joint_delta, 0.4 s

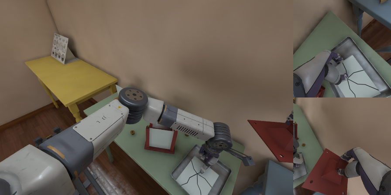R joints 99 76 -80 120 79 -70 34, 513 -309 1102, 7 1 -100, 98 20 7, 24, tips 13 33 126, 24 73 128, 4 71 129, -10 40 66, -22 39 59. L joints 81 -2 -105 79 77 -70 59, 447 -120 812, -45 22 -86, -78 38 50, 30, tips 15 -25 125, 23 -70 126, 6 -70 125, -10 -41 65, -21 -39 59. Torso joints 684. Base. Camera 131 31 1407, 73 28 -62, 36 -93 0

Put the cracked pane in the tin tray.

R502499502500502497500485t503537485i498482496m500483495r500500499l501500500 L475484540445482476457499t500500500i500501499m500500501r500501501l500500499 T499 B500500500
